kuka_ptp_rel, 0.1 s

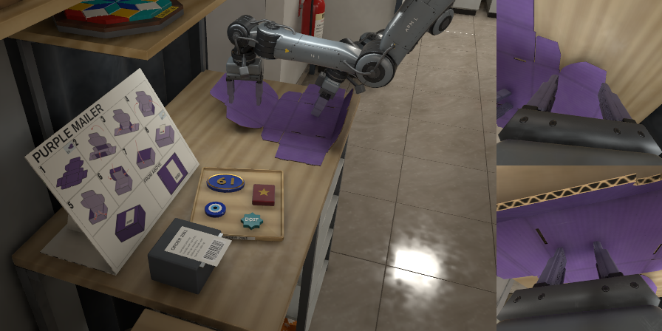R joints 8 11 -61 91 11 -74 43, 371 21 19, 33 4 -94, -13 99 0, 50. L joints 19 -3 3 80 -5 -100 -73, 540 221 108, -1 -6 -100, 97 24 -2, 71. Torso joints 637. Base. Camera 16 1374 771, 33 -74 -58, -91 -41 1

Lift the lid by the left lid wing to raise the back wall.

R: GRIP(49.9)
L: PTP_REL {A1 3.86, A2 0.66, A3 -1.23, A4 -6.95, A5 0.61, A6 2.56, A7 1.33}
L: GRIP(42.1)
